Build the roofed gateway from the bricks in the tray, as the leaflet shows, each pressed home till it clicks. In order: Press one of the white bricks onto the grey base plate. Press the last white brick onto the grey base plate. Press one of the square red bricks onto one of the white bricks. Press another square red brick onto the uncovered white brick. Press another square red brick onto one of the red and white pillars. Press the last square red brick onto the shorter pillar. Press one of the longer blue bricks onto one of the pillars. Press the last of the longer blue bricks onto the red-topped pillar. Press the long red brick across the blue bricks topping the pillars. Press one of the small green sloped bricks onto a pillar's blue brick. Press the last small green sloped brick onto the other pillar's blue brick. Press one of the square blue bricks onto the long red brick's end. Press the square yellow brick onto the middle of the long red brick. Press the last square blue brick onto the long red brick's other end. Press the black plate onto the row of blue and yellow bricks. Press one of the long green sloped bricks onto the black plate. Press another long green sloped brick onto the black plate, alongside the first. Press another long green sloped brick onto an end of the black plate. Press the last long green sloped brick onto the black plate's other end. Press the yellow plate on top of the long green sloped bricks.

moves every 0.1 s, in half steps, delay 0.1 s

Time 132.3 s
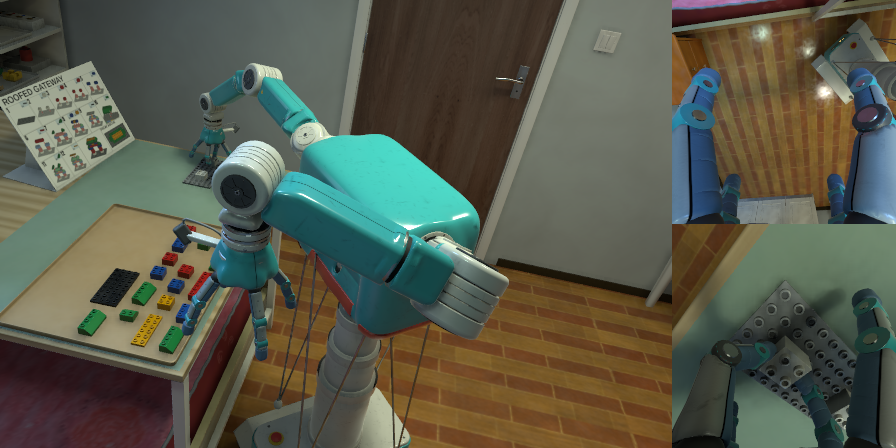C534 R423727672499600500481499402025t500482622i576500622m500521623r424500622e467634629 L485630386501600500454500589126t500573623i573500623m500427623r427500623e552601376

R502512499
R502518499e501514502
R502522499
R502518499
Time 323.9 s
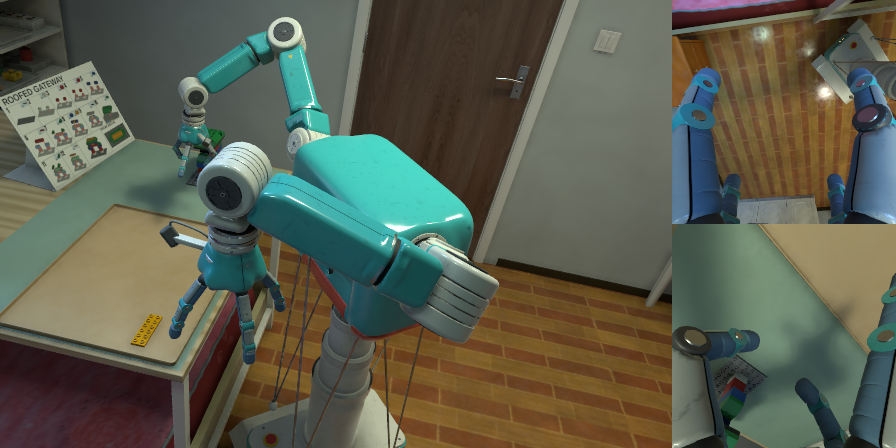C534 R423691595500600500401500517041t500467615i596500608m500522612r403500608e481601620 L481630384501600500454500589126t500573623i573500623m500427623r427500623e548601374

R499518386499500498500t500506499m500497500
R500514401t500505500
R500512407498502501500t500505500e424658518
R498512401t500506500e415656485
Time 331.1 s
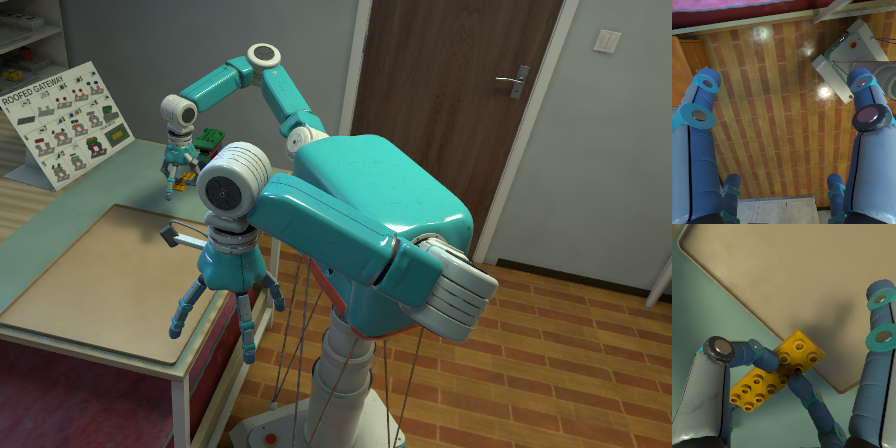C534 R420692576500600500401500517015t500486611i585500617m500514611r415500617e467621625 L481630384501600500454500589126t500573623i573500623m500427623r427500623e548601374

R496466632
R497470634
R499472633
R500478635
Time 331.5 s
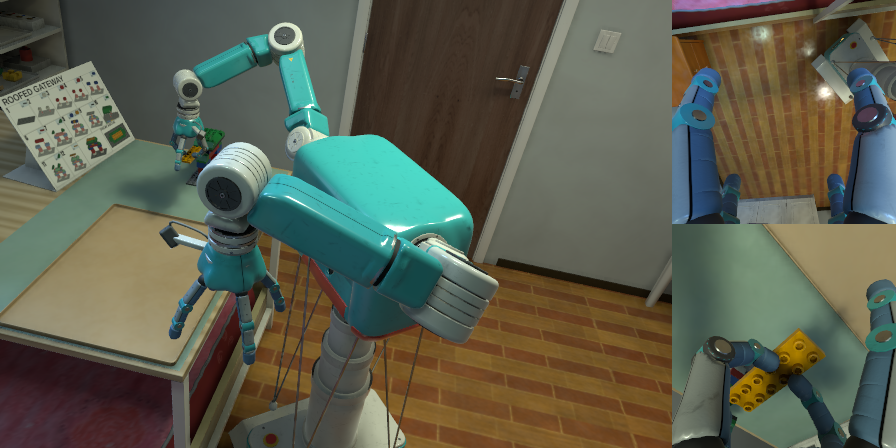C534 R419686605500600499402500518015t500486611i585500617m500514611r415500617e482605623 L481630383501600500454500589126t500573623i573500623m500427623r427500623e548601374

R499486633
R499492633
R498496632
R499504621
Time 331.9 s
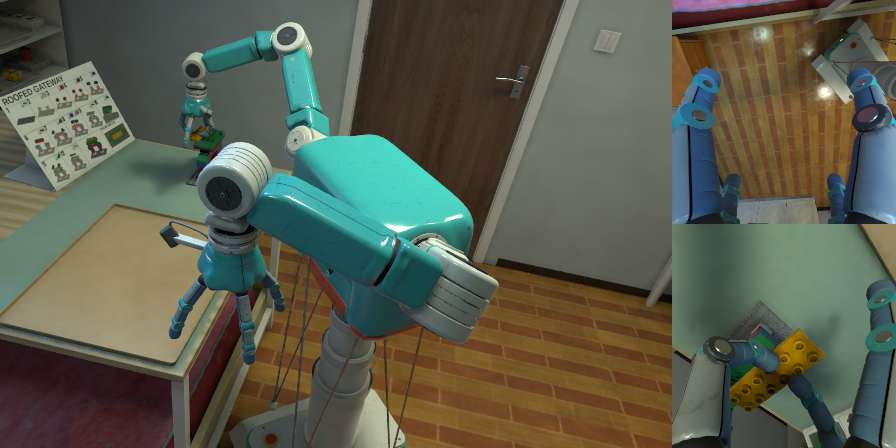C534 R419684634500600499402500517015t500486611i585500617m500514611r415500617e486604624 L481630384501600500454500589126t500573623i573500623m500427623r427500623e548601374

R498512606
R500516580
R500518557
R502522531
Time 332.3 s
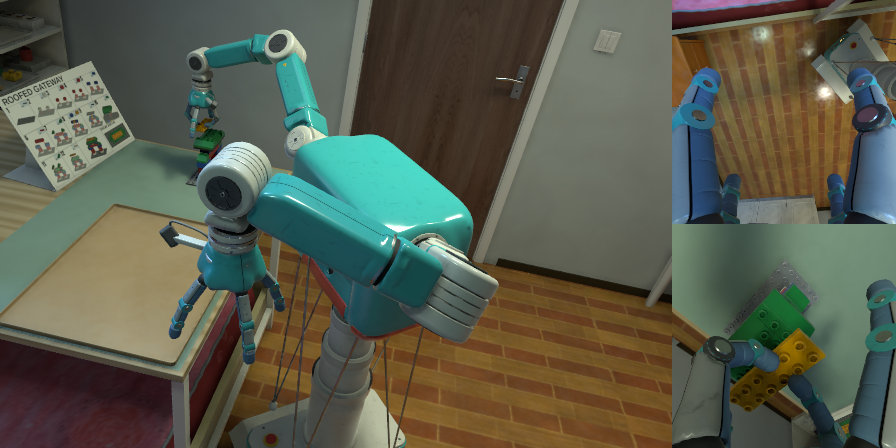C534 R418687654501600499401501517015t500486611i585500617m500514611r415500617e482610627 L481630384501600500454500589126t500573623i573500623m500427623r427500623e548601374

R501526510
R500520500
R500510500
R502502499
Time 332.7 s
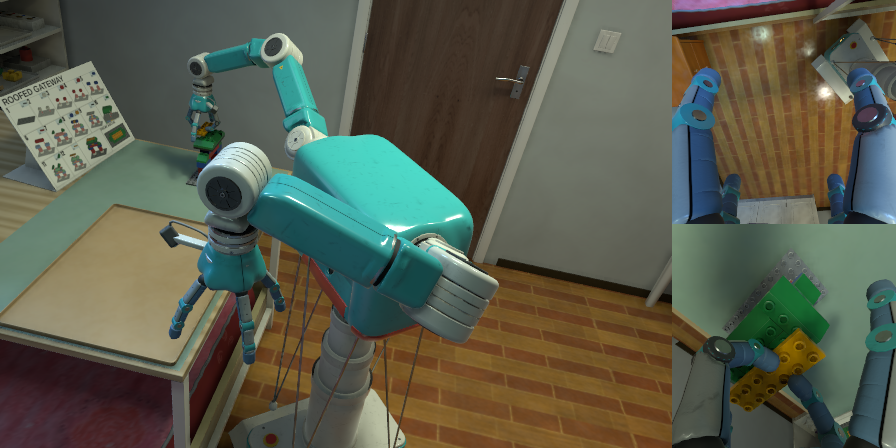C534 R418692657500600499401500517015t500486611i585500617m500514611r415500617e479613627 L481630384501600500454500589126t500573623i573500623m500427623r427500623e548601374

R502500499
hold
hold
R512500498501498502500
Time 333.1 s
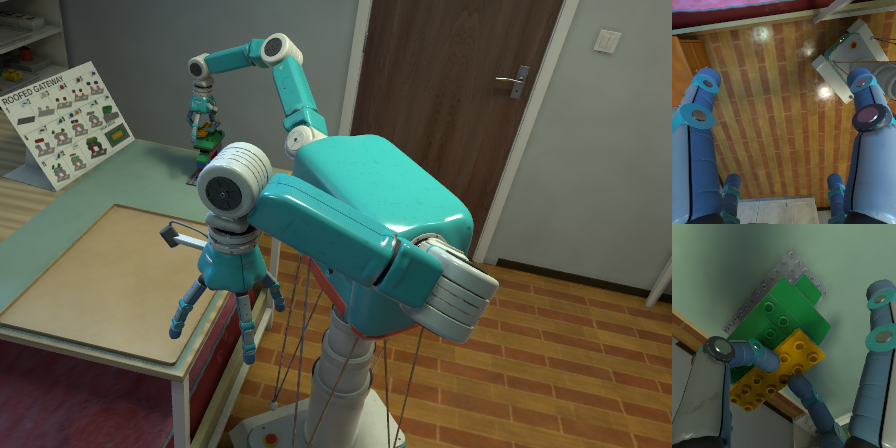C534 R418692656500600500401500517015t500486611i585500617m500514611r415500617e479613627 L481630384501600500454500589126t500573623i573500623m500427623r427500623e548601374

R522500497499496504500
R522500497499498504500
R516504497t500504499i500500501m500493496r500500501
R508504499
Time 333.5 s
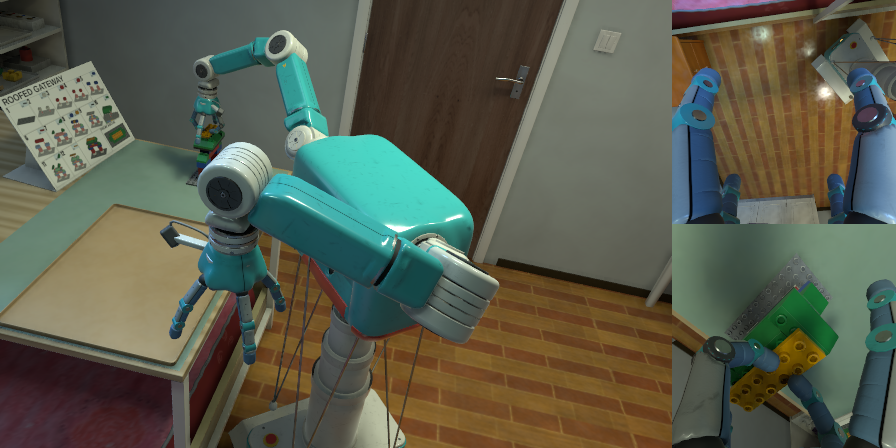C534 R422693656498600500401498516015t500486611i585500617m500514611r415500617e482611627 L481630384501600500454500589126t500573623i573500623m500427623r427500623e548601374

R504504501
R503502501
R500504500t500505497i501500499r499500499
R500508500
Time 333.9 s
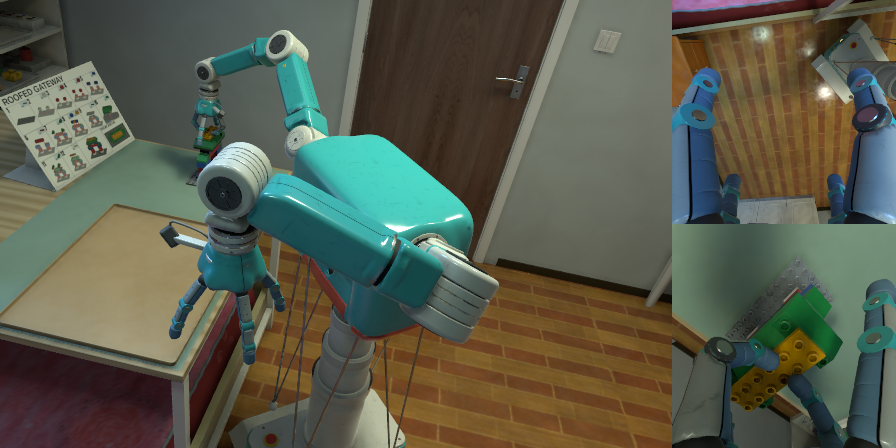C534 R423694656498600499401498516015t500486612i585500617m500514611r415500617e483610627 L481630384501600500454500589126t500573623i573500623m500427623r427500623e548601374

R500514500
R500522500i499500500r501500500
R500530500
R500534500
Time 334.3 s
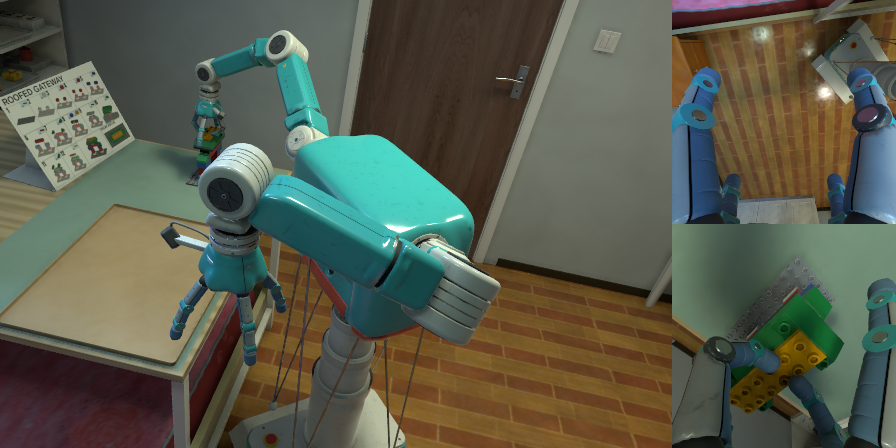C534 R423695656497600500401497516016t500486610i585500617m500515610r415500617e482611627 L481630383501600500454500589126t500573623i573500623m500427623r427500623e548601374

R500534500
R500524500
R500514500
R500506500
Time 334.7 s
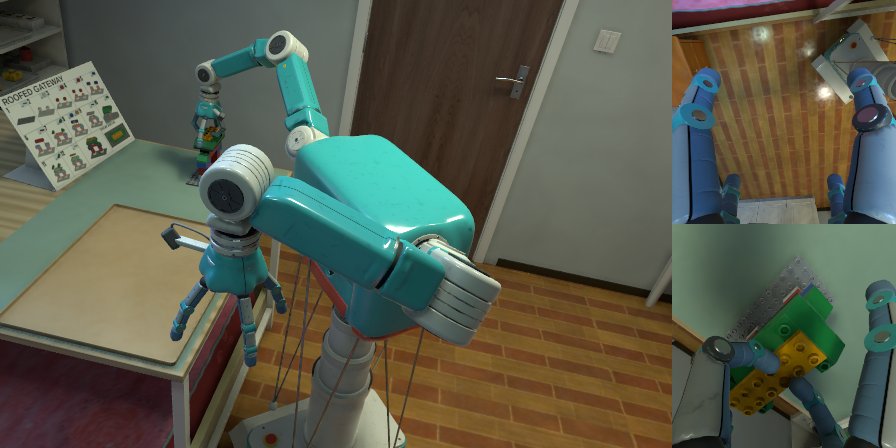C534 R423695656497600500401497516016t500486609i584500617m500515609r416500617e482611627 L481630383501600500454500589126t500573623i573500623m500427623r427500623e548601374

R500502500
R500502500
R500502500
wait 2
R500502500t500502499m500496499
R500500500t500500499m500499500
R500496500t500498500m500502500
R500492500
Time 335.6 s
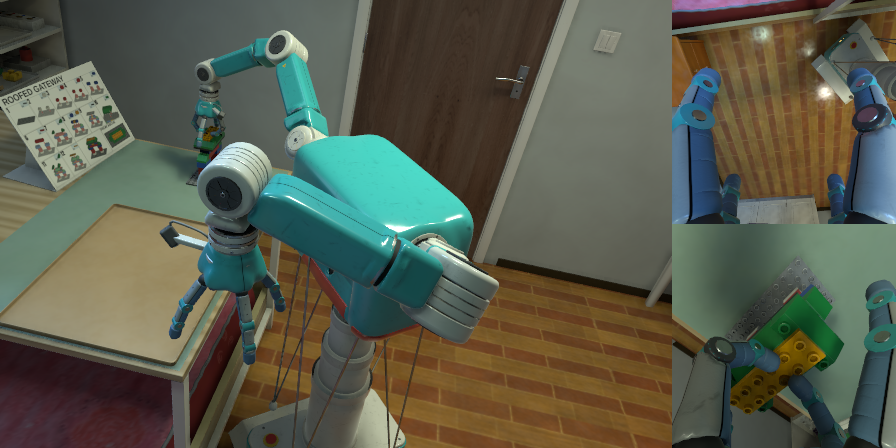C534 R423695656498600500401498516015t500486611i584500617m500515611r416500617e483611627 L481630384501600500454500589126t500573623i573500623m500427623r427500623e548601374

R500486500
R501484504t500499500i504500497r496500497
R503488516i507500495r493500495
R506492530i509500494r491500494
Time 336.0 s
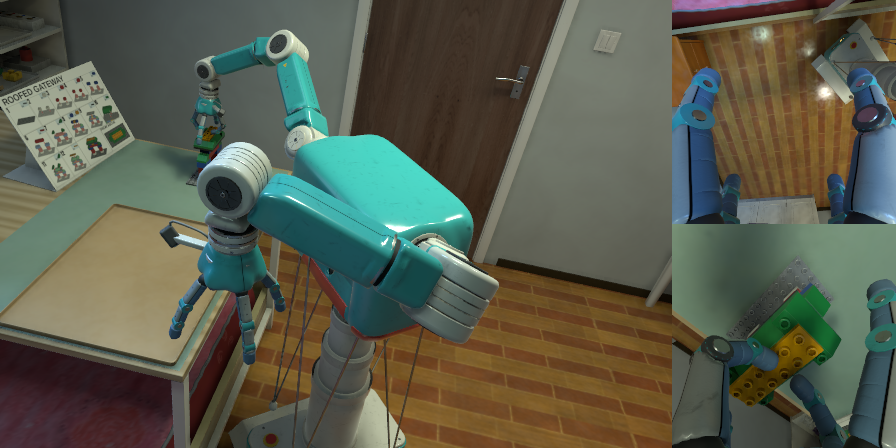C534 R423693656498600499401498516019t500484611i586500616m500517611r414500616e483610627 L481630384501600500454500589126t500573623i573500623m500427623r427500623e548601374

R506498536i508500495r492500494
R507500533
R505506521i502500498r497500498
R503510508i501500499
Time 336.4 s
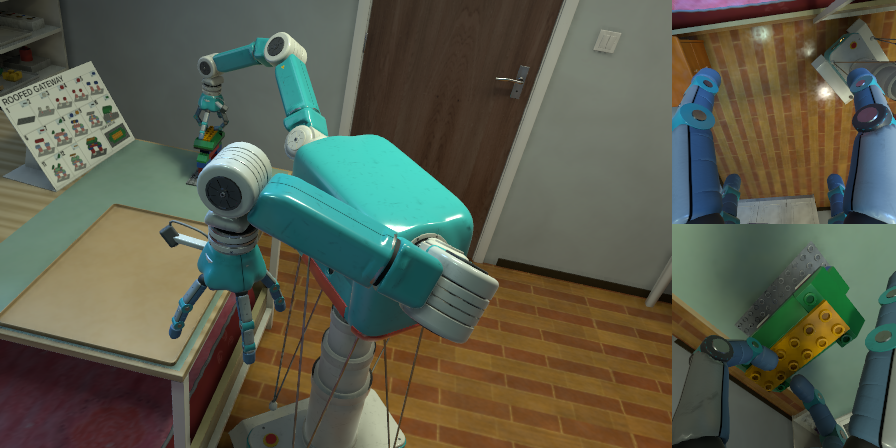C534 R424693663498600499401498516019t500484611i595500610m500517611r405500610e482612628 L481630384501600500454500589126t500573623i573500623m500427623r427500623e548601374

R501510502i502500498
R500506500i502500498
Ri503500497
hold
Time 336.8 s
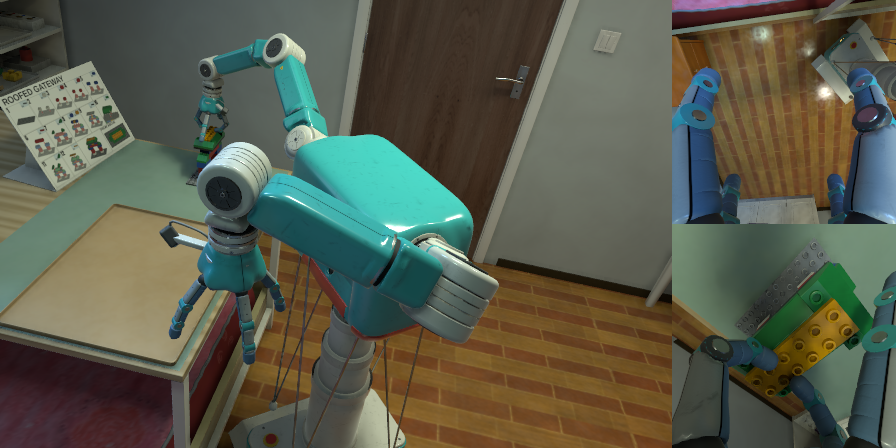C534 R424695663498600499401498516019t500484611i594500611m500517611r404500609e481613628 L481630384501600500454500589126t500573623i573500623m500427623r427500623e548601374

R503500501
hold
Rt500504500i503500498m500496500
hold
R500500500t500504500m500496500
R500502500t500500499m500498499
Rt500502497i498500502m500495496r501500501
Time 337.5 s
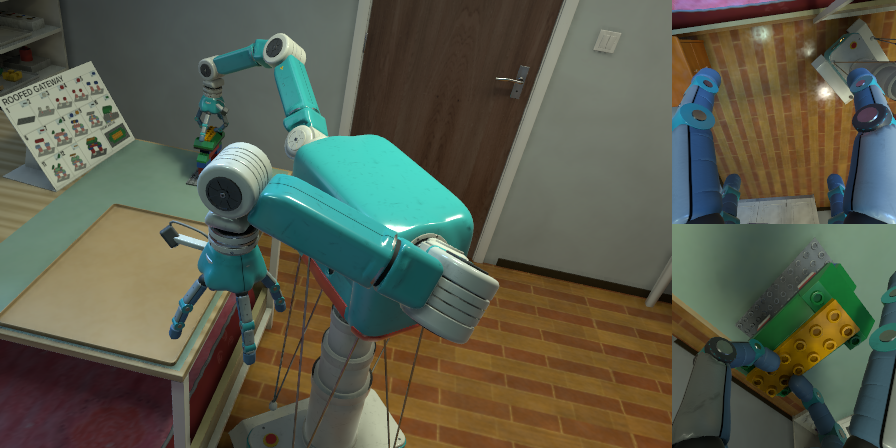C534 R424695664498600500401498516016t500486612i596500609m500515611r404500609e481613628 L481630383501600500454500589126t500573623i573500623m500427623r427500623e548601374

Ri495500504r503500503
Rt500504498m500495497r504500504
Ri496500504m500495498r504500504
Ri495500504
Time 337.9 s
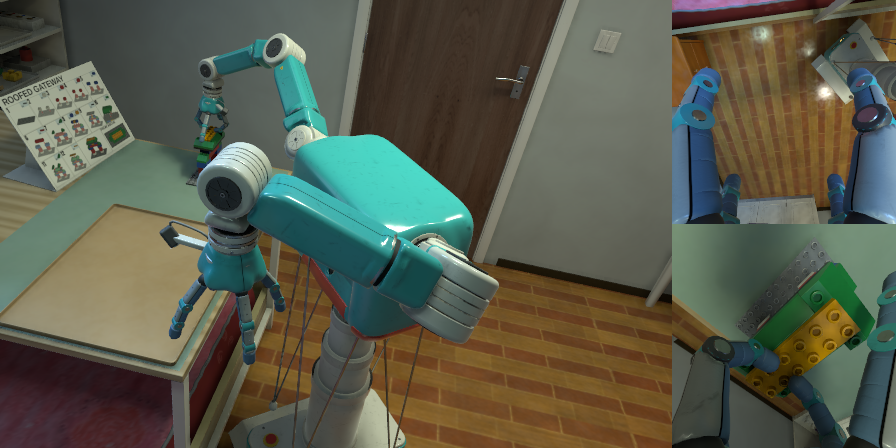C534 R424695664498600500401498516016t500486610i592500612m500515610r406500611e481613628 L481630384501600500454500589126t500573623i573500623m500427623r427500623e548601374

hold
Ri497500502r502500501
R500504500
R500510500r503500502
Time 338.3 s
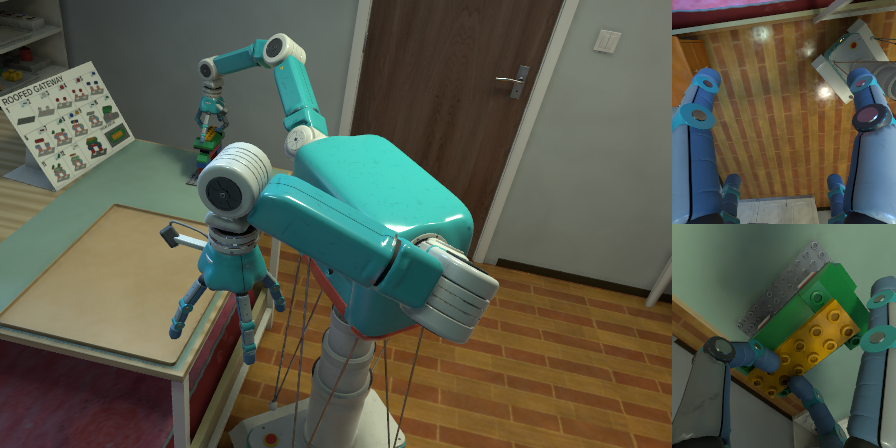C534 R424695664498600500401498516016t500486611i587500616m500515611r410500614e481613628 L481630383501600500454500589126t500573623i573500623m500427623r427500623e548601374

R500520500i499500501r504500503
R500530500
R500536500
R500536500497500492500i501500499
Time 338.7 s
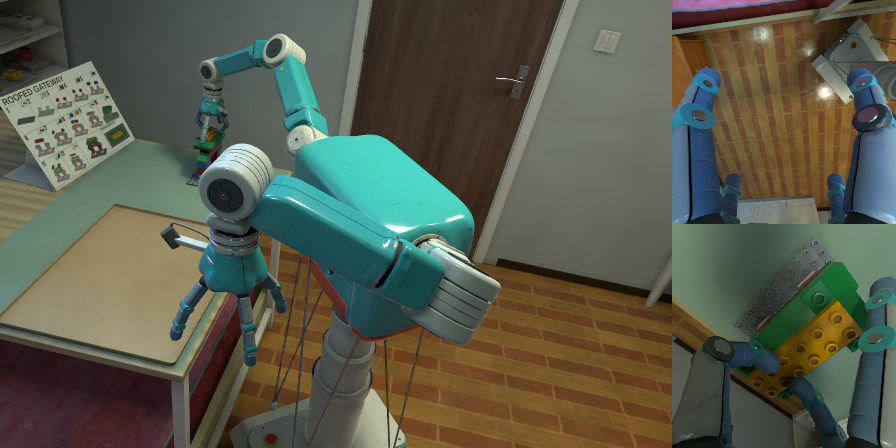C534 R424696664497600500401497516016t500486609i587500616m500516609r414500617e481613628 L482630383501600500454500589126t500573623i573500623m500427623r427500623e548601374

R500538500497498491500
R500538500498498501500m500493499
R500538500501500508500t500504500i498500501m500492499r501500501
R500536500499500498500t500505501i495500503m500491499r502500501
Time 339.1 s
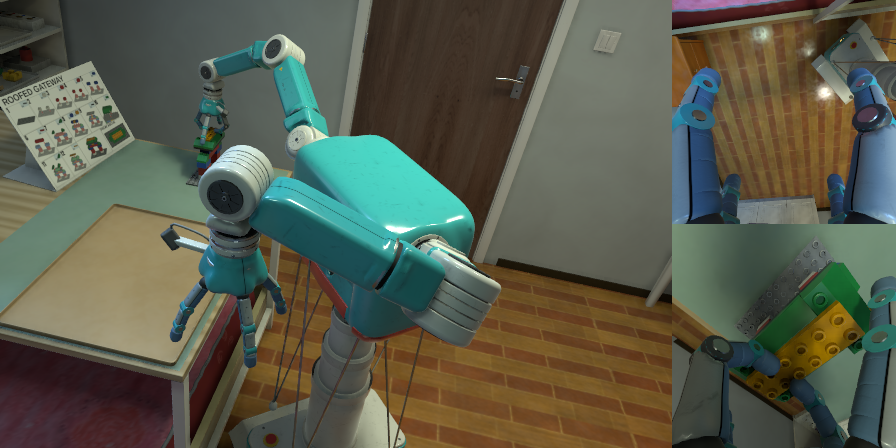C534 R424696664496600500401496516017t500486607i588500615m500517608r415500617e480614628 L482630383501600500454500589126t500573623i573500623m500427623r427500623e548601374

R498534501495498487500
R498524501496498489500i494500503m500490498
R500512500498500501500i494500503r503500502
R500504500t500504501i495500503m500493500r504500502
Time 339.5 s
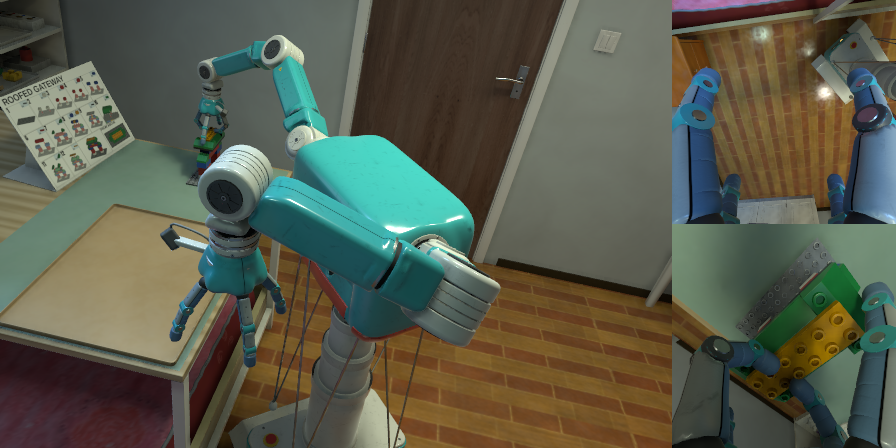C534 R424696664499600500401499516016t500486608i581500619m500516608r417500618e480614628 L481630383501600500454500589126t500573623i573500623m500427623r427500623e548601374

R500498500t500503501i499500501m500494499r502500501
R500498500t500503500i503500499r498500499
hold
R500500500t500503498i504500498m500494496r497500498
Ri503500498r497500498
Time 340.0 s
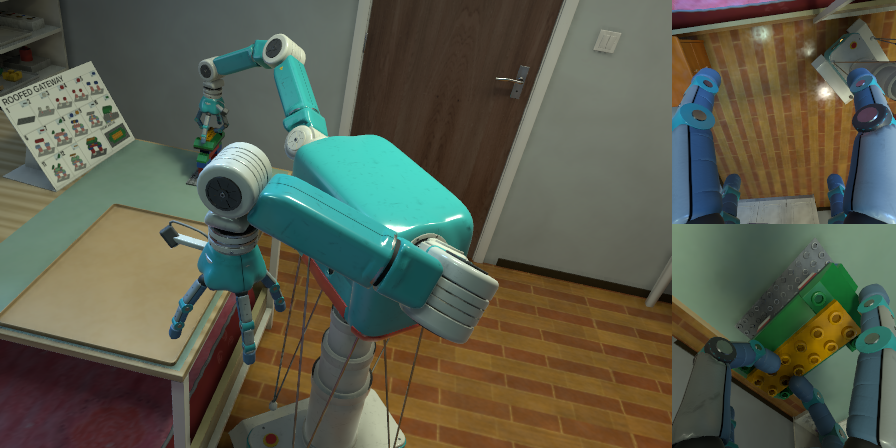C534 R424695664498600499401498516015t500487610i582500619m500516611r417500619e481613628 L481630384501600500454500589126t500573623i573500623m500427623r427500623e548601374

Rt500502499m500495498
R500498500t500501500i499500500m500498500r499500500
R500496500t500499500i498500501m500501500r502500501
R500494500
R500490500r502500501
R500484500
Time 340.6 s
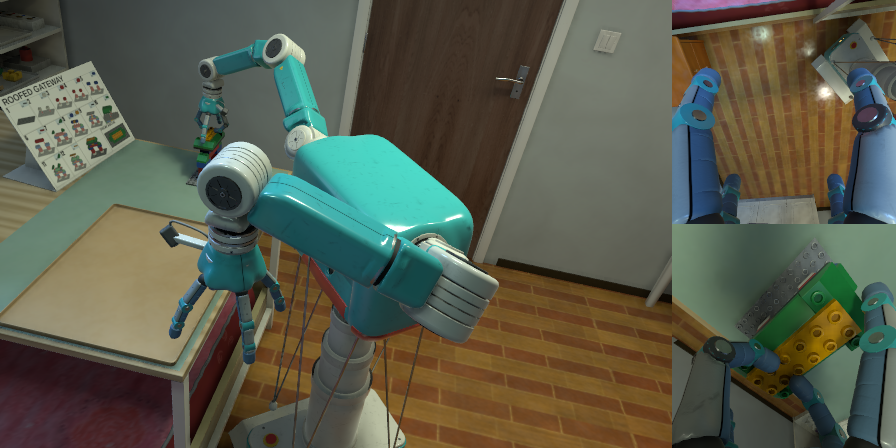C534 R424695664498600499401499516017t500486611i582500619m500516611r417500618e481613628 L481630384501600500454500589126t500573623i573500623m500427623r427500623e548601374

R500480500
R501486502t500499500i506500496r494500496
Ri510500493r491500493
R502498499t500498501i511500492r490500493
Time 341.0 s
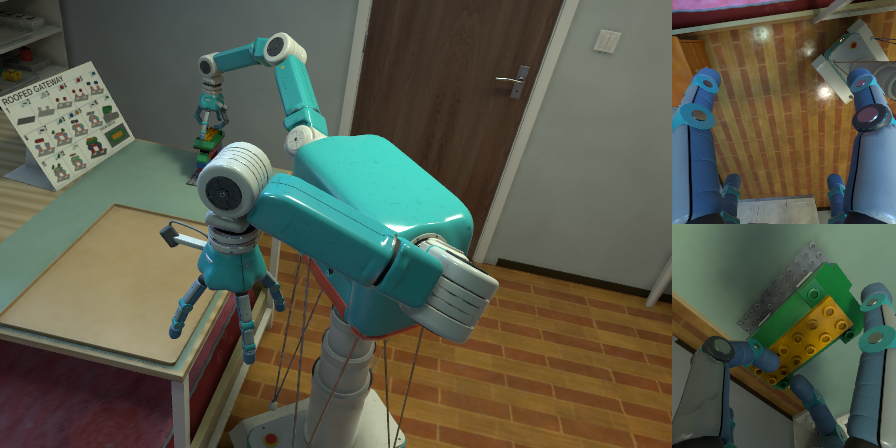C534 R424692664498600499401498516018t500485610i583500618m500516611r416500618e482612628 L481630384501600500454500589126t500573623i573500623m500427623r427500623e548601374

Ri509500494r492500494
R501498497t500504501i507500495m500496501r494500495
R502498489501500497500t500505500
R504496480503500497500t500505500m500495500
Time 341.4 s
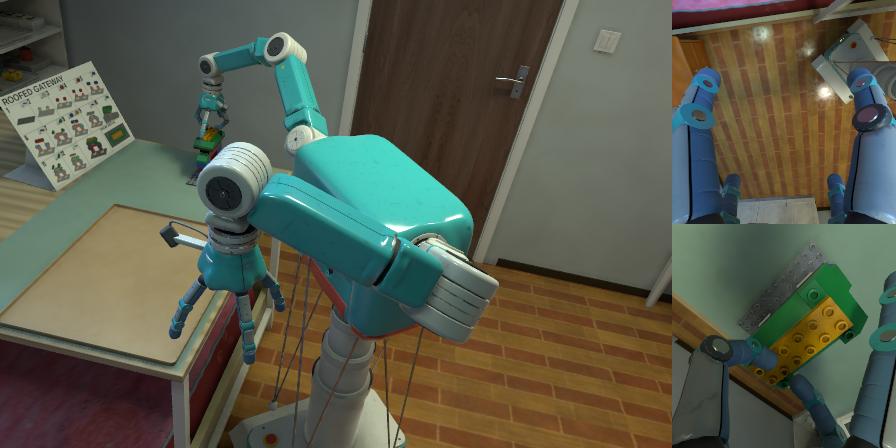C534 R424692663498600499401498516018t500485611i595500610m500516611r405500610e482612628 L481630384501600500454500589126t500573623i573500623m500427623r427500623e548601374

R504498482t500505500m500494500
R502502489t500505500m500494500
R501506496t500505500m500495500
R501508497t500505500m500494500
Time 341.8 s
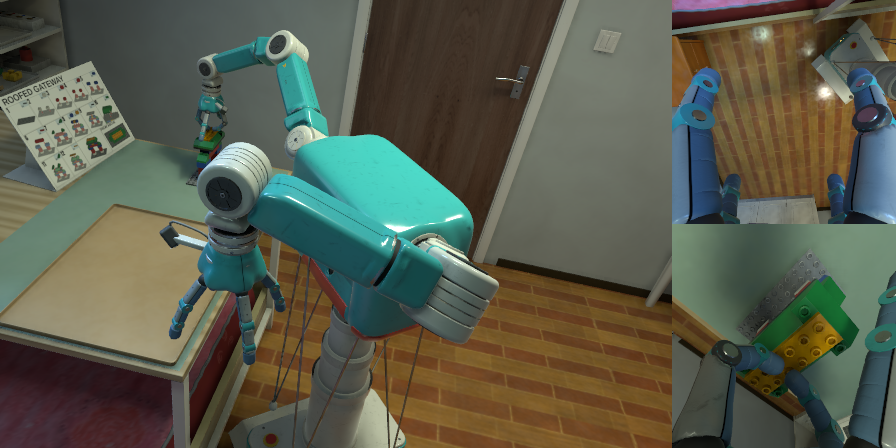C534 R424692660500600501401499516005t500491611i595500609m500510612r406500611e483611627 L481630383501600500454500589126t500573623i573500623m500427623r427500623e548601374

R502514499t500501500m500498499
R501518502t500503498i499500500m500495497r499500499
R501518502t500505496i497500502m500491493r501500501
R500522500t500505497i495500504m500490493r504500503
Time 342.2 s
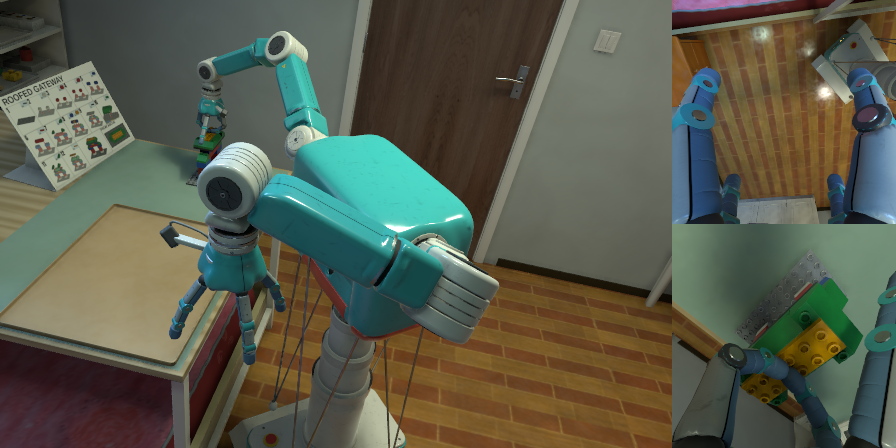C534 R424695660500600501401500516000t500496609i595500610m500506611r406500611e482611627 L481630383501600500454500589126t500573623i573500623m500427623r427500623e548601374

R500524500499500498500i495500504r506500504
Rt500504499i496500503r506500504
R500516500r506500504
R500506500i498500501r506500504
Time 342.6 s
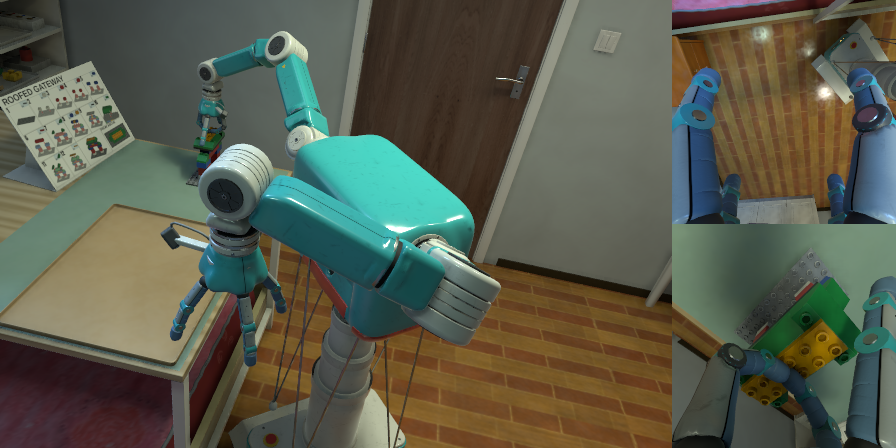C534 R424695660499600501401499516000t500496608i587500616m500506610r412500615e482611627 L481630383501600500454500589126t500573623i573500623m500427623r427500623e548601374

R500498500r506500503
R500492500r506500503
R500484500i502500499r505500503
R500478500t500505497r505500503
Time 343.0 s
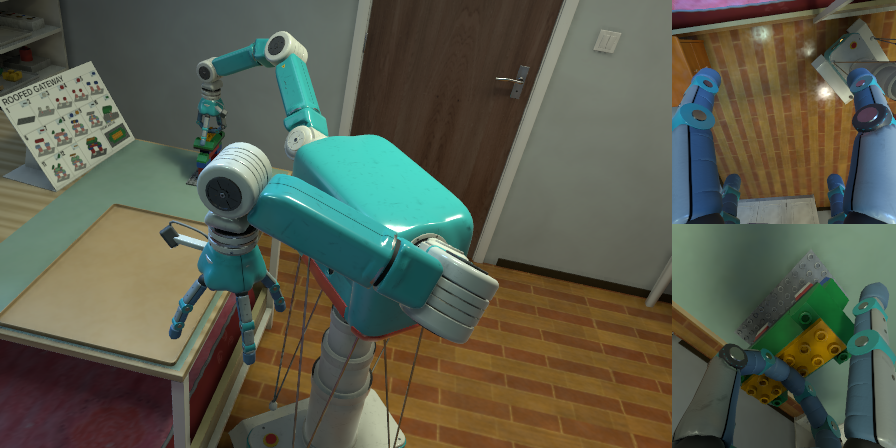C534 R424695659500600501401500516000t500496610i582500620m500505611r419500619e482611627 L481630384501600500454500589126t500573623i573500623m500427623r427500623e548601374

Rr504500502
R501494502r502500501
hold
Rr501500500
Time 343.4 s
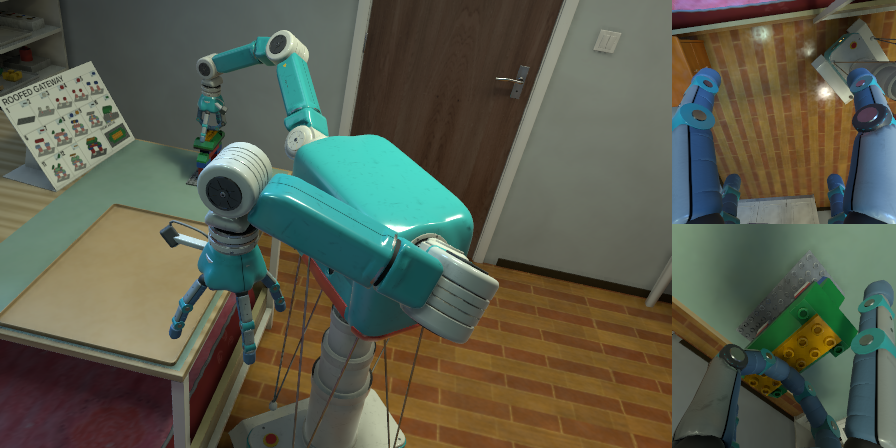C534 R424692660500600501401500516000t500496610i584500618m500505611r424500622e483610627 L481630384501600500454500589126t500573623i573500623m500427623r427500623e548601374

R500498500r501500500
R494498500
R486498503t500501500m500497498r501500500
R487504505t500500499i502500498m500498498r496500498
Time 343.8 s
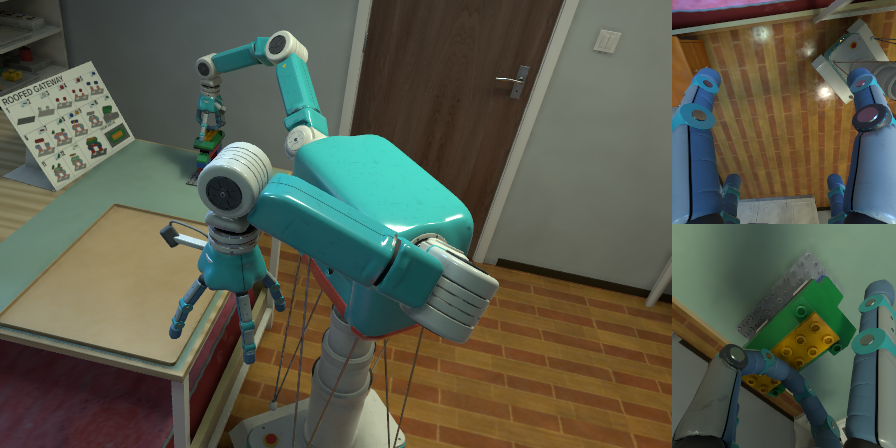C534 R423692660500600501401500516000t500496610i585500618m500505611r425500622e483611627 L481630384501600500454500589126t500573623i573500623m500427623r427500623e548601374

R492510503t500500499i504500497r493500497
R498516501i505500497r491500496
R500518500r493500496
R501520502i505500497
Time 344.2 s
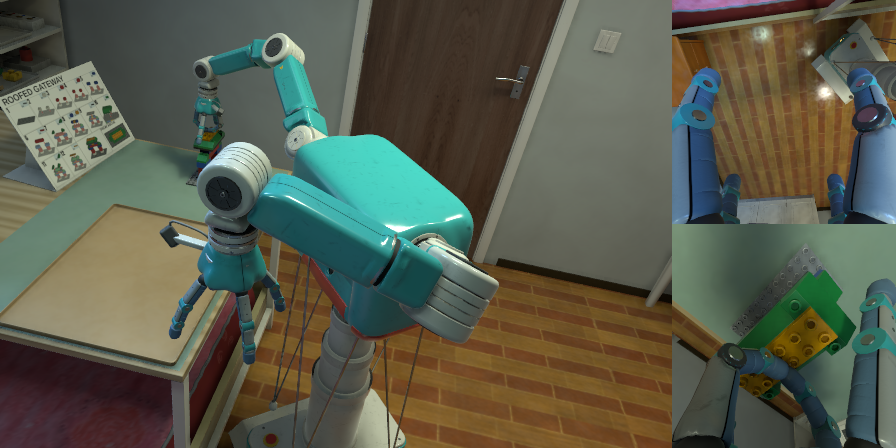C534 R422695660500600501401500516000t500495610i587500616m500505610r418500619e480613628 L481630384501600500454500589126t500573623i573500623m500427623r427500623e548601374

R503524501t500502499m500497498r497500498
R503526501t500504499i501500499m500494497r499500500
Rt500505499i498500501m500492497r504500502
R503516501i498500502r505500503
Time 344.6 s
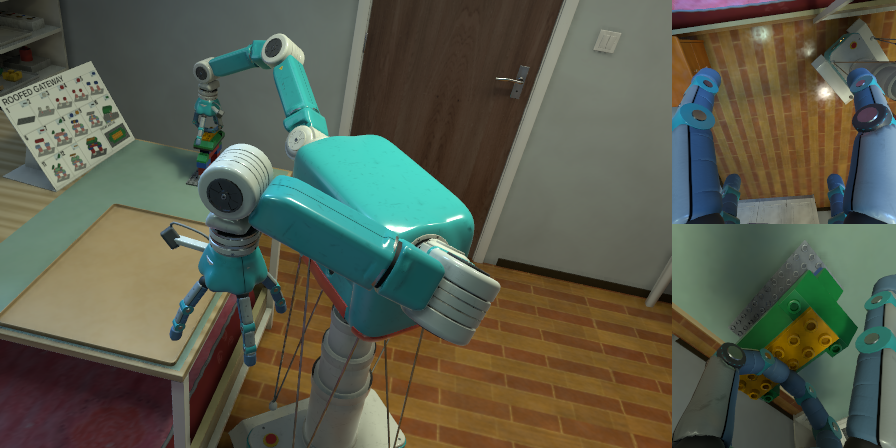C534 R421695660499600501401499517000t500496607i588500615m500505607r414500617e480613628 L481630383501600500454500589126t500573623i573500623m500427623r427500623e548601374

R503506501i498500501
R503498501r505500502
R503492501i499500501m500492497r504500502
R503484501t500505498i496500502m500492496r504500502
